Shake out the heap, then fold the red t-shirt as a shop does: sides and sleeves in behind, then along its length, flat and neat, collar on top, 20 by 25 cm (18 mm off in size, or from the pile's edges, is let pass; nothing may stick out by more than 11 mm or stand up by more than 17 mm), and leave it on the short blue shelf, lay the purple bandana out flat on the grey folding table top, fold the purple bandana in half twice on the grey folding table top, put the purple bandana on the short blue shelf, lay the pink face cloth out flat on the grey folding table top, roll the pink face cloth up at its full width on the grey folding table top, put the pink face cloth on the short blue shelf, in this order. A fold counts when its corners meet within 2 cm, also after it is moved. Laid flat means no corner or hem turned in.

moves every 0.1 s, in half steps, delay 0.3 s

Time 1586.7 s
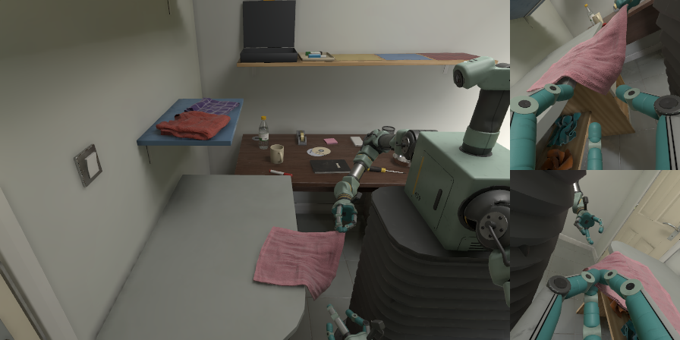C528 R580680463471509405404500529000t500500645i502509649m489500648e640636558 L557694386479517596598500521059t500537647i533481647m467481647e606642286

L498522512496508528500
L495526518495510534500
L494528519496510537500
L493526521496512537500
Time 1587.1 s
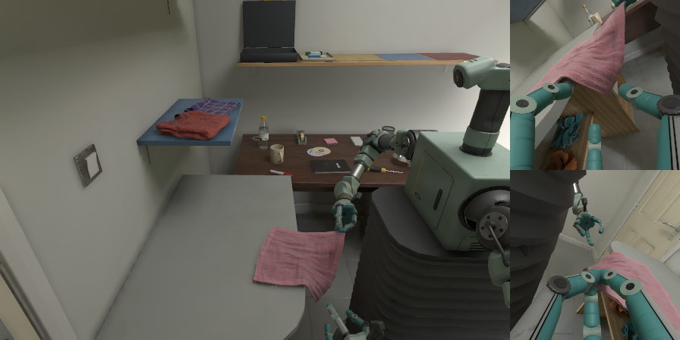C528 R580680463471509405404500529000t500500645i502509649m489500648e640636558 L556696387480517596598507519065t500541647i535480647m465479647e605643287

L493526521495512538500
L492524523497512539500
L492522523498510538500
L492520523498510538500
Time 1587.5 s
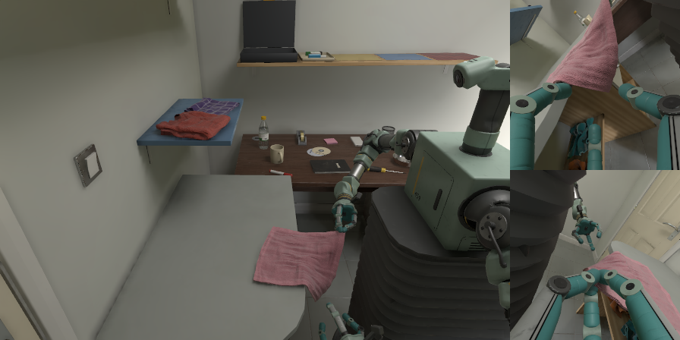C528 R580680463471509405404500529000t500500645i502509649m489500648e640636558 L555701390483515597595527513066t500541647i535480647m465479647e604649291

L492520523498510538500
L492518523498512538500
L491518525498512538500
L492514523499510536500
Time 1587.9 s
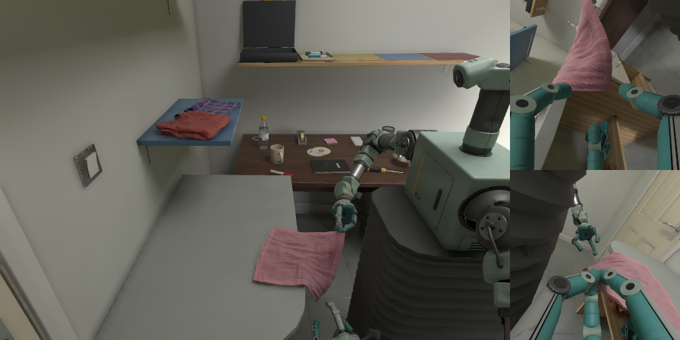C528 R580680463471509405404500529000t500500645i502509649m489500648e640636558 L554705394486513598588548506066t500541647i535480647m465479647e603655295

L493512521498508529500
R503498499 L497508514498506520500
hold
hold
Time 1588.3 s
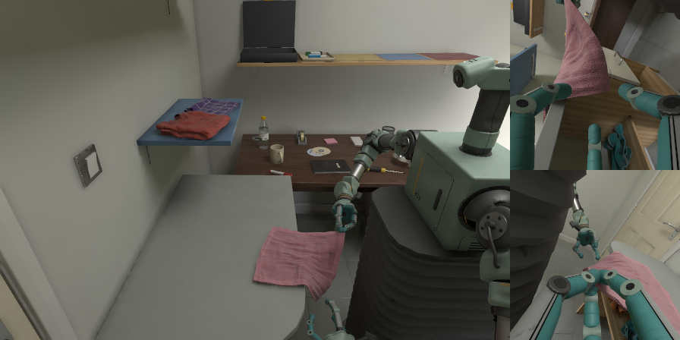C528 R580680463471509405404500529000t500500645i502509649m489500648e640636558 L552708398490511599575566501066t500541647i535480647m465479647e600660300

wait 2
R497502505 L501498498501500494500
R492508510 L499500497502500488500
R483514518500498500500 L498502495504500477500
R479520523 L498506495504500468500
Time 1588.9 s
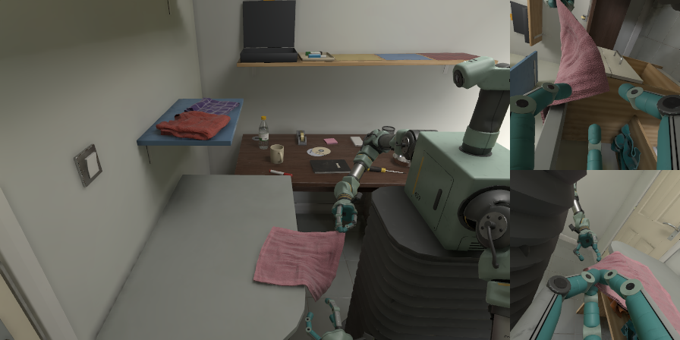C528 R581680463471509405404500529000t500500645i502509649m489500648e640636558 L552709400491511599571570499066t500541647i535480647m465479647e599661303

R474522527 L497506496505500462500
R474524527500498500500 L497506496504500459500
R472524526 L497506496504500459500
R473526524502498501500 L497504496504500459500
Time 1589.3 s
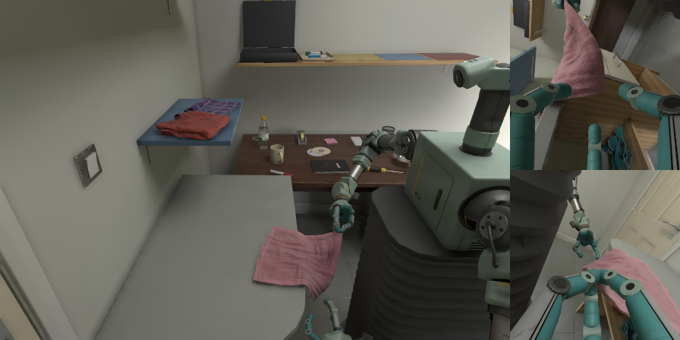C528 R578683465472509405404500529000t500500645i502509649m489500648e639637558 L552709399492510599578562500066t500541647i535480647m465479647e598661303

R473526524 L496506498504500459500
R473526524 L496506500504500459500
R472526521500498500500 L496506500503502461500
R471526520 L496506500503502461500
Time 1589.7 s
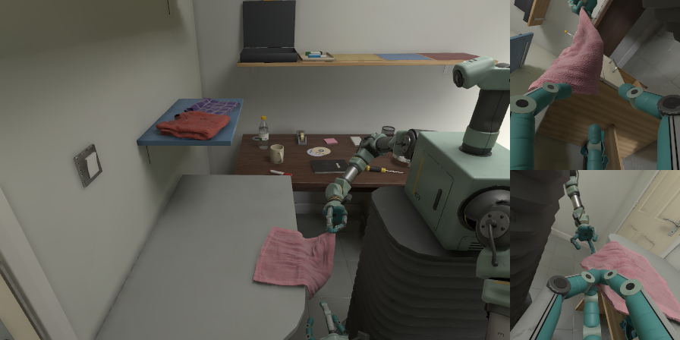C528 R573687470473509404404500528000t500500645i502509649m489500648e637639557 L551711399495510599591542501066t500541647i535480647m465479647e595661304

R471526520 L496506500503502461500
R472526521 L496508500501500460500
R473526520 L496506500501500460500
R473526517500498500500 L496506500501500460500
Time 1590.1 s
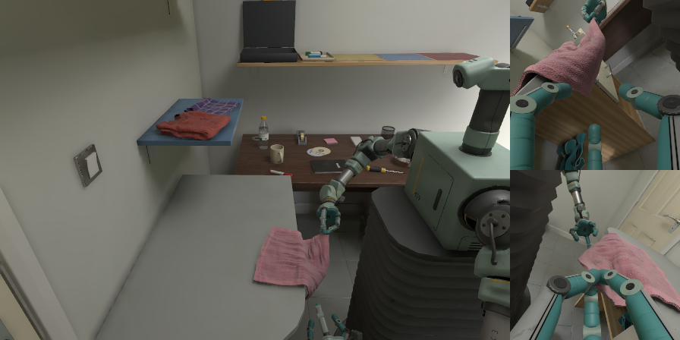C528 R569692474474509404404500527000t500500645i502509649m489500648e633643555 L550712399497509600598519501066t500541647i535480647m465479647e592660306

R476522514 L497506501502502467500
R481516510 L497504501503502474500
R490510506 L497502501501500485500
hold
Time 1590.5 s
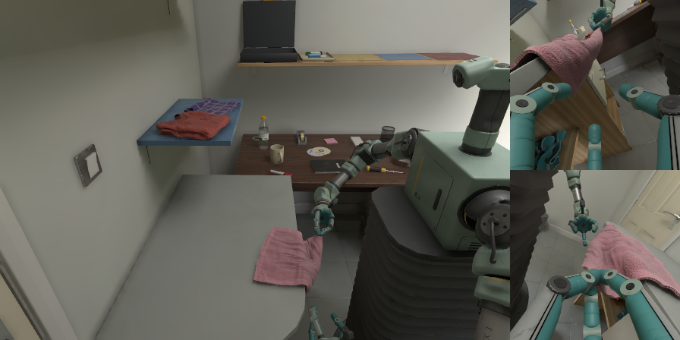C528 R564697477474509404403500526000t500500645i502509649m489500648e630647553 L549714399500508600600495501066t500541647i535480647m465479647e589660308

hold
hold
hold
hold
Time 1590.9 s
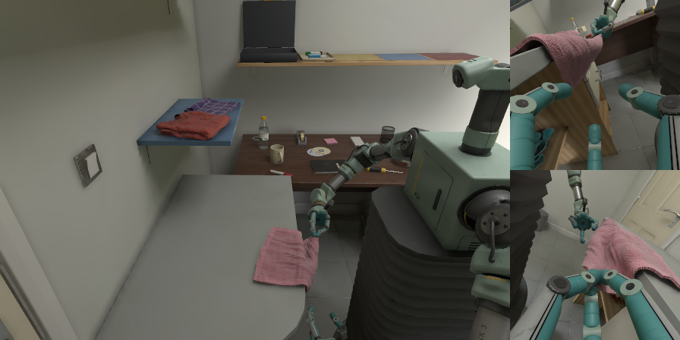C528 R561699479475509404403500525000t500500645i502509649m489500648e628649551 L548714399501507600599483500066t500541647i535480647m465479647e587661309

L503498499
hold
hold
hold
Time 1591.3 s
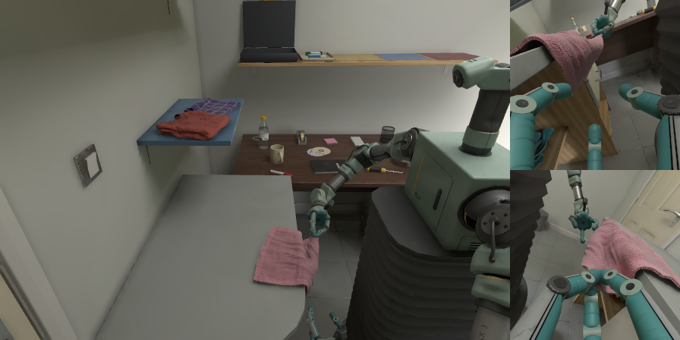C528 R561700479475509404403500525000t500500645i502509649m489500648e628649551 L548714399501507600599483500066t500541647i535480647m465479647e587661309

hold
hold
hold
hold
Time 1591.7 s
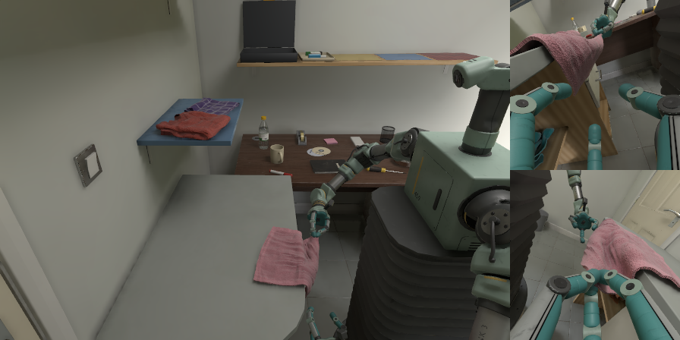C528 R561700479475509404403500525000t500500645i502509649m489500648e628649551 L549714399501507600599483500066t500541647i535480647m465479647e587661309

hold
hold
L499502502t500496500i496502500m503502500
L497508505503498504500t500489500i495503500m509506500
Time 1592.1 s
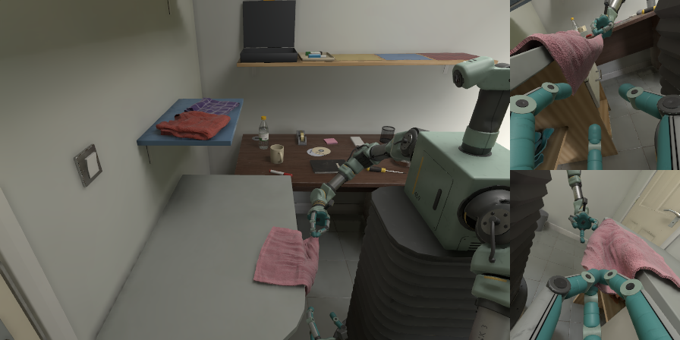C528 R561700479475509404403500525000t500500645i502509649m489500648e628649551 L549714399501507600599483500066t500541647i535480647m465479647e587661309

L495516509504498509500t500493500i495503500m506504500
L493520512505496512500t500495500i495503500m505503500
L490520515507494513500i498501500m501501500
L487516520507494513500t500494499i493504498m507504498
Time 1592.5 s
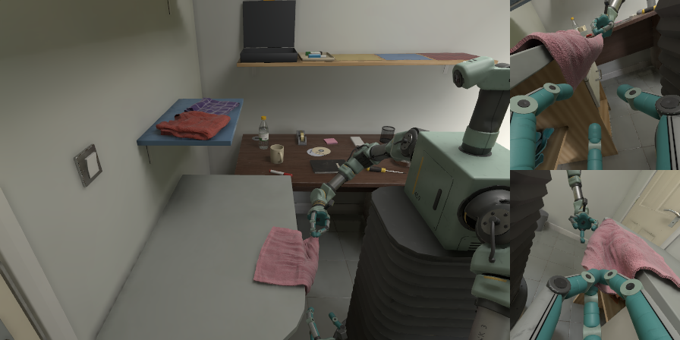C528 R561700479475509404403500525000t500500645i502509649m489500648e628649551 L548715399501507600599484501058t500537647i533481647m468481647e587661310

L483510523507494513500t500498500i497501500m502501500
L480504523503494511500t500496498i494503498m506503498
L480502523501494510500t500501500i500500501m499499500
L479500523501494507500m498499501
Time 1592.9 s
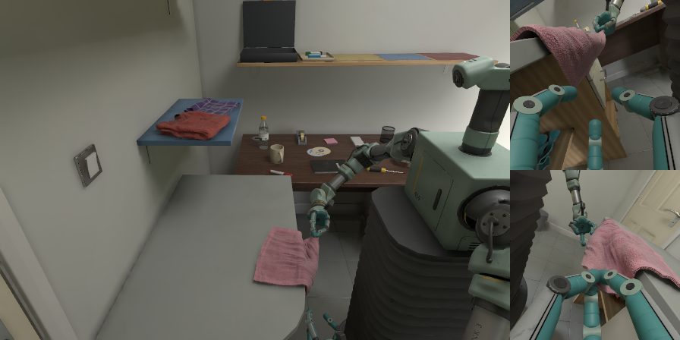C528 R561700479475509404403500525000t500500645i502509649m489500648e628649551 L547719402498503600599490503047t500531647i528484647m473485646e588666315

L479498525501494507500i502499501
L479498525502494505500
L482498520502496505500
L487498516
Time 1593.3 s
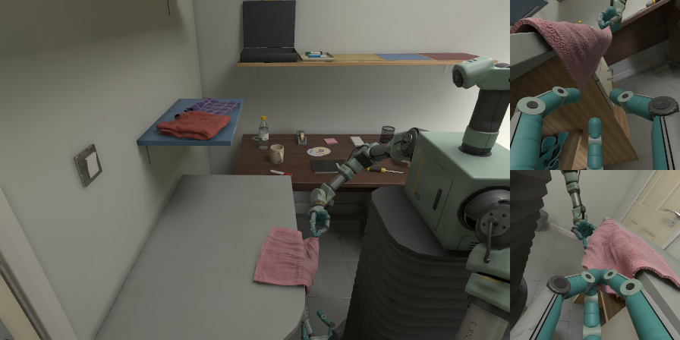C528 R561700479475509404403500525000t500500645i502509649m489500648e628649551 L543719406494501600600496506042t500529646i525485647m475486646e587668319

L492498507501498503500
hold
L500498500
hold
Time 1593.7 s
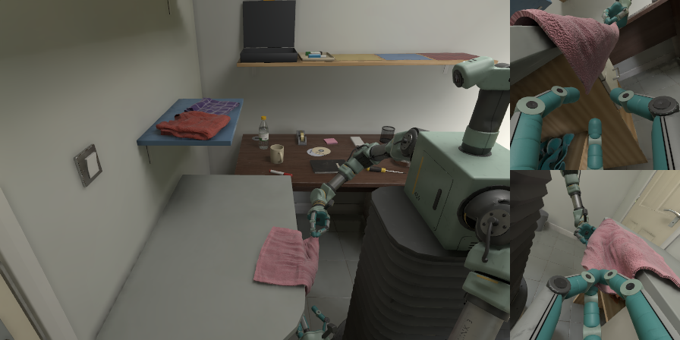C528 R561700479475509404403500525000t500500645i502509649m489500648e628649551 L539720410492500600600499508044t500530646i526485647m474485647e586670322

hold
L501496503
L499494506
L498492512
L495492518
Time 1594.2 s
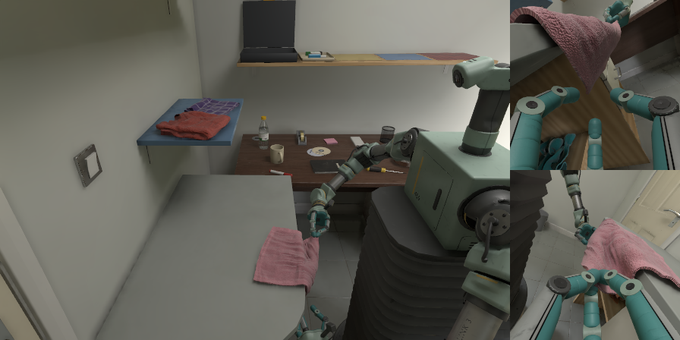C528 R561700479475509404403500525000t500500645i502509649m489500648e628649551 L539720410491500600600500509044t500530646i526485647m474485647e586670323

L496492520
L493492521
L494490519499500502500
L494490519
